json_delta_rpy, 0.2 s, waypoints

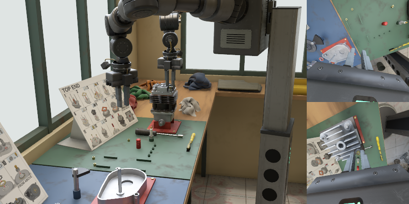R 381 19 1043, 0 0 -100, -100 -7 0, 18. L 386 452 1063, 0 0 -100, -44 -90 0, 20. Base. Camera -261 1545 1435, 42 -87 -28, -90 -43 -1

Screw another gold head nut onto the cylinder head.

{"right": {"position": {"x": 22.5, "y": -66.6, "z": 15.6}, "rotation": {"roll": 0.3, "pitch": 0.1, "yaw": 0.8}}, "left": {"position": {"x": 23.8, "y": -48.4, "z": -38.8}, "rotation": {"roll": 0.0, "pitch": 0.0, "yaw": 19.7}}}
